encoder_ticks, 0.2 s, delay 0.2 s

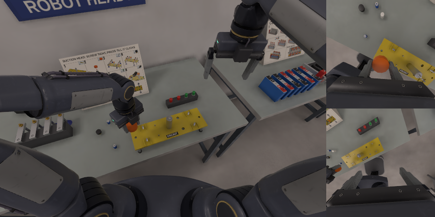R joints -12 11 13 78 -21 100 23, 407 -182 1286, 0 0 -100, 0 -100 0, 110. L joints -40 14 -21 120 -18 54 76, 345 138 1061, 0 1 -100, 71 -70 -1, 47. Torso joints 591. Base. Head 1 54. Camera 46 2 1595, 59 2 -81, 3 -100 0
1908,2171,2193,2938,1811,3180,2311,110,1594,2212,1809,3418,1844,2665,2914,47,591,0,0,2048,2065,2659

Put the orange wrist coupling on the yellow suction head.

1908,2170,2193,2938,1812,3180,2310,110,1532,2379,1863,3214,1925,2734,3032,37,591,0,0,2048,2065,2659
